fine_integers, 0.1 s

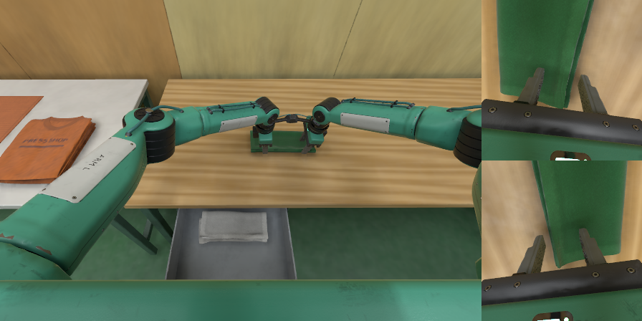R 713 -260 837, 17 11 -98, 98 0 17, 50. L 715 -101 836, 17 -9 -98, -98 0 -17, 51. Base. Head 0 52. Camera 132 -2 1485, 61 0 -79, 0 -100 0
71308,-26011,83682,21700,21839,3057,4990,71482,-10066,83590,-21643,21781,-2914,5052,0,0,0,-14,9074

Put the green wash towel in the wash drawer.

71318,-25997,82845,21700,21834,3061,4990,71415,-10073,82758,-21638,21783,-2916,5052,-10,-2,-2,-30,9074
